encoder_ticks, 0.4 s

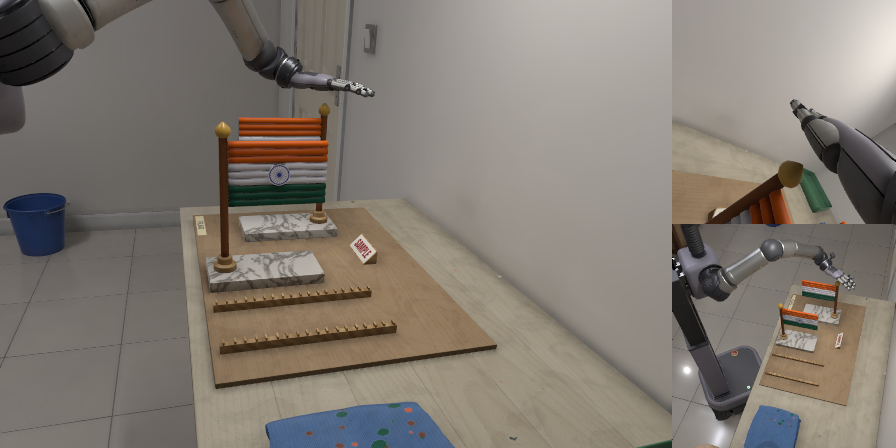R joints 121 7 16 72 88 75 -55, 624 -280 1062, 14 -45 -88, 25 -85 47, 25, tips 47 87 62, 22 121 81, 4 129 86, -15 122 82. Torso joints 837. Base. Camera -284 -854 1257, 79 49 -37, 54 -84 6
3426,2124,2234,2872,3053,2906,1428,25,47,87,62,22,121,81,4,129,86,-15,122,82,837,0,0,2048

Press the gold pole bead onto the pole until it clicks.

3448,2127,2237,2876,3058,2914,1410,25,46,87,62,22,121,81,4,129,85,-15,122,82,837,0,0,2048
